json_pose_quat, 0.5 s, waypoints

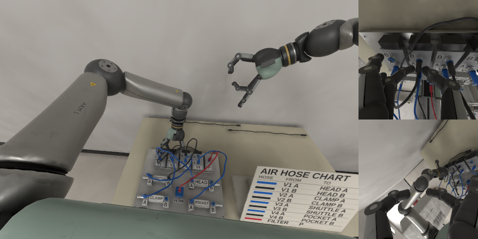R 558 -143 1315, 19 76 -62, -55 -43 -71, 30, tips 0 -25 129, 23 102 129, 0 23 131, -23 102 129. L 423 69 942, -46 10 -88, -10 -99 -6, 14, tips 0 17 144, 23 -78 145, 0 -15 146, -23 -79 145. Base. Head 6 49. Camera 133 6 1555, 65 7 -76, 10 -99 0
{"right": {"position": [0.558, -0.143, 1.315], "rotation": [0.436, -0.845, 0.305, 0.043], "gripper": 0.030, "thumb": [0.000, -0.025, 0.129], "index": [0.023, 0.102, 0.129], "middle": [0.000, 0.023, 0.131], "ring": [-0.023, 0.102, 0.129]}, "left": {"position": [0.423, 0.069, 0.942], "rotation": [0.040, -0.970, 0.041, 0.237], "gripper": 0.014, "thumb": [0.000, 0.017, 0.144], "index": [0.023, -0.078, 0.145], "middle": [0.000, -0.015, 0.146], "ring": [-0.023, -0.079, 0.145]}, "base": [0.000, 0.000, 0.000], "head": [0.101, 0.859]}

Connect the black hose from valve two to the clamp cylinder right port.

{"right": {"position": [0.558, -0.144, 1.314], "rotation": [0.436, -0.845, 0.306, 0.044], "middle": [0.000, 0.022, 0.130]}, "left": {"position": [0.431, 0.069, 0.946], "gripper": 0.024, "thumb": [0.000, 0.022, 0.144], "index": [0.023, -0.102, 0.129], "middle": [0.000, -0.020, 0.146], "ring": [-0.023, -0.101, 0.130]}, "head": [0.102, 0.856]}
